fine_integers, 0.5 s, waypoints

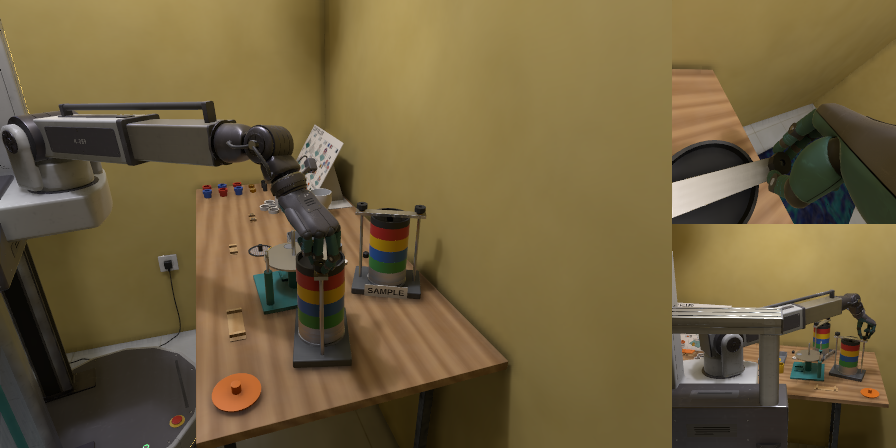R 484 -662 1017, 0 1 -100, 32 -95 -1, 20, tips 15 31 122, 24 65 123, 6 67 123, -9 31 76, -17 31 67. Base. Camera 204 -1240 1376, 43 80 -40, 88 -48 0
48419,-66246,101674,-30889,-5017,-66,2019,1540,3088,12163,2420,6538,12283,616,6675,12317,-859,3064,7583,-1731,3136,6685,0,0,0

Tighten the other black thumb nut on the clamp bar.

48500,-66517,101674,-29285,11357,-24,577,1544,3437,12016,2331,6345,12192,569,6412,12225,-843,3023,7343,-1633,3143,6412,9,-31,0
